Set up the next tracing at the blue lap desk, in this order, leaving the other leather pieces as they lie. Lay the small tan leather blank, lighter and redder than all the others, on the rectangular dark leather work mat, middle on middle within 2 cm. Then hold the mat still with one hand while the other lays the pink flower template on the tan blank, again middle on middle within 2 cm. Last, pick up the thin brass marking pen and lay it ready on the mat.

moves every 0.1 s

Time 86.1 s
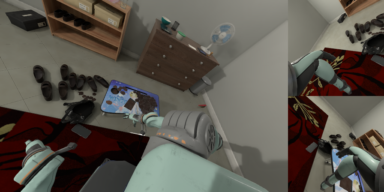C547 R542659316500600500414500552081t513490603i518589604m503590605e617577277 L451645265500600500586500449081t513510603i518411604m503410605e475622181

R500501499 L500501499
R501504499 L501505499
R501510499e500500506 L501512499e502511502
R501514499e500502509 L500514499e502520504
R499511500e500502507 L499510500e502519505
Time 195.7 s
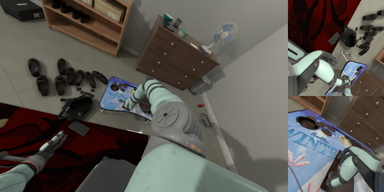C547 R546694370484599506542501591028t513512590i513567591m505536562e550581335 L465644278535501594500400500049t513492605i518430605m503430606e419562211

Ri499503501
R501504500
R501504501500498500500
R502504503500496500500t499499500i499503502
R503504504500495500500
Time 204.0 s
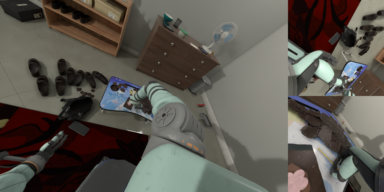C547 R579698362500600500598500520000t515532590i516544591m505536560e558587331 L468648276535501594500400501049t513492605i518430605m503430606e423566209

R500501500t500504498m500500497
R500498500t500505498i500496498
R500494499i501495498m500500497
R497489501500504500500
R494486502500509500500
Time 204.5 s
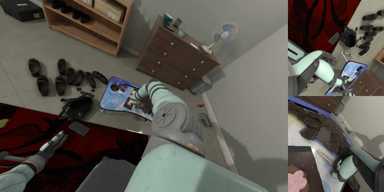C547 R578695362500600500598500518000t514532590i517543591m505536557e558584333 L468648276535501594500400501049t513492605i518430605m503430606e423566209

R490488504500513500500t501506497m500500498
R487492505500515500500
R485496505500516499500
R483500505500517500500i500495496m500501498
R484504505500516500500
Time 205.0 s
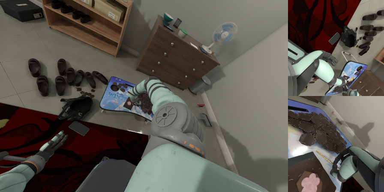C547 R571691364500600500599500489000t514532590i517543592m505537554e555584334 L468648276535501594500400501049t513492605i518430605m503430606e423566209

R486508505500515500500
R490511504500511500500
R494512502501506500500
R497511501501503500500
R500509500
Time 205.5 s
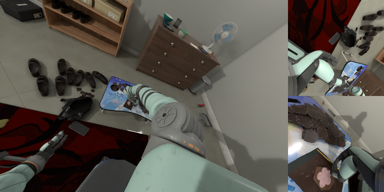C547 R566696366500600500596500472000t515532590i516543591m505537553e548597325 L468648276535501594500400501049t513492605i518430605m503430606e423566209

R501506500
hold
hold
hold
hold
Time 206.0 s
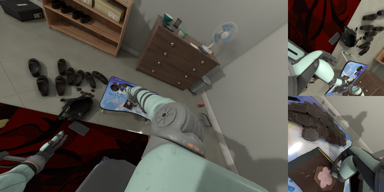C547 R566697366500600500596500472000t515532590i516543591m505537553e547599323 L468648276535501594500400501049t513492605i518430605m503430606e423566209

R500502502
R499503502
hold
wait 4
Rt500503499i500497498
Rt499500500i500499500
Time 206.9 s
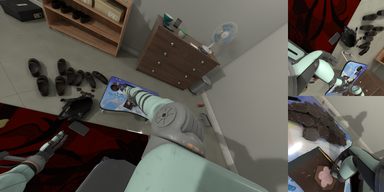C547 R566697366500600500596500472000t515532590i516543591m505537553e546601321 L468648276535501594500400501049t513492605i518430605m503430606e423566209

Rt500499500i500501500
Rt500498500i500502500
Rt501497500i500503500
Rt500495500i499507500m500500502
Rt500496500i499507500m500500505
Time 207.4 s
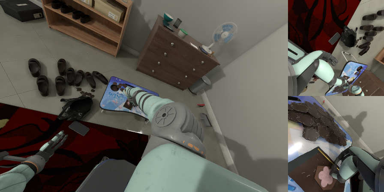C547 R566697366500600500596500472000t515529590i516547591m505537553e546601321 L468648276535501594500400501049t513492605i518430605m503430606e423566209

Rt500498500
Rm500500505
Rm500501503
R499499503m500500502
R499495503m500500502
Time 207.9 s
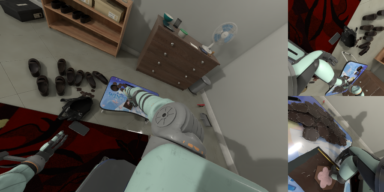C547 R566697366500600500596500472005t515527590i515552591m505538560e546600322 L468648276535501594500400501049t513492605i518430605m503430606e423566209

R500489502
R501483501
R500485500m500500501
R500493500m500500501
hold
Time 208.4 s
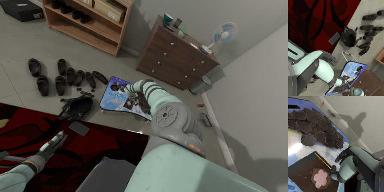C547 R566690367500600500596500472005t515527590i515552591m505537561e551587332 L468648276535501594500400501049t513492605i518430605m503430606e423566209

R500500500m500500501
hold
hold
R500492498t499494500i499506500
R499483496t499489501i499511500e504469516
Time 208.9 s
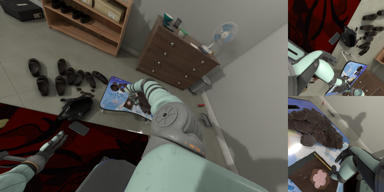C547 R566689366500600500596500472006t515526590i515553591m505537562e552585333 L468648276535501594500400501049t513492605i518430605m503430606e423566209

R498476490t498483501i498516500
R498472482t498484504i498516504
R498472476t499488504
R497475473
R497480475t500497501
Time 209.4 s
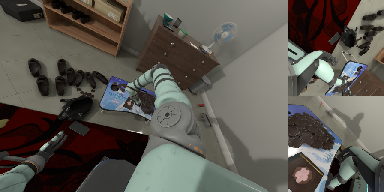C547 R565675356500600501596500472035t513507595i512573595m505537562e557564340 L468648276535501594500400501049t513492605i518430605m503430606e423566209

R497485479
R498490484
R499493489
R500497494
hold
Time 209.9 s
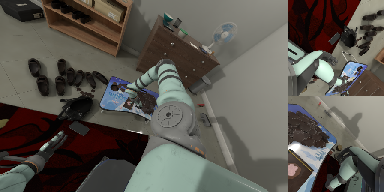C547 R564669349500600500596500472037t513506595i512573596m505537562e560558341 L468648276535501594500400501049t513492605i518430605m503430606e423566209

hold
hold
hold
hold
hold
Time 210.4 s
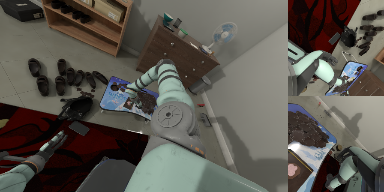C547 R564669349500600500596500471037t513506595i512573596m505537562e560558341 L468648276535501594500400501049t513492605i518430605m503430606e423566209

hold
hold
hold
hold
hold
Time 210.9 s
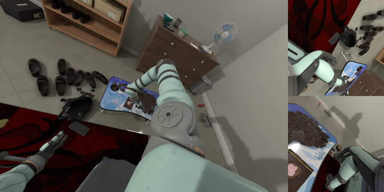C547 R564669349500600500596500471037t513506595i512573596m505537562e560558341 L468648276535501594500400501049t513492605i518430605m503430606e423566209

done
